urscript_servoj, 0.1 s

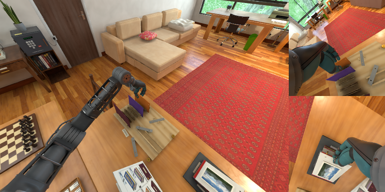R joints 14 95 -63 111 -76 23 -56, 370 -416 91, 52 71 -46, -24 -40 -88, 0, tips 16 40 124, 24 52 126, 7 52 125, -10 43 56. L joints 49 28 -28 80 47 -81 -4, 670 231 282, -6 1 -100, -90 44 6, 20, tips 15 -29 124, 24 -64 125, 7 -64 125, -10 -41 65. Torso joints 455. Base. Camera 233 28 817, 62 24 -75, 36 -93 0
servoj([0.2522, 1.6611, -1.0941, 1.9362, -1.3341, 0.4060, -0.9748]) # right
rq_move(255) # right
set_thumb([0.016, 0.040, 0.124]) # right
set_index([0.024, 0.052, 0.126]) # right
set_middle([0.007, 0.052, 0.125]) # right
set_ring([-0.010, 0.043, 0.056]) # right
servoj([0.8599, 0.4863, -0.4916, 1.3928, 0.8233, -1.4122, -0.0737]) # left
rq_move(202) # left
set_thumb([0.015, -0.029, 0.124]) # left
set_index([0.024, -0.064, 0.125]) # left
set_middle([0.007, -0.064, 0.125]) # left
set_ring([-0.010, -0.041, 0.065]) # left
set_torso([0.455])
set_base([0.000, 0.000, 0.0000])

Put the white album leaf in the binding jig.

servoj([0.2514, 1.6585, -1.0882, 1.9367, -1.3619, 0.4165, -0.9484]) # right
set_thumb([0.019, 0.055, 0.119]) # right
set_index([0.021, 0.041, 0.122]) # right
set_middle([0.005, 0.046, 0.122]) # right
set_base([0.000, 0.000, -0.0002])
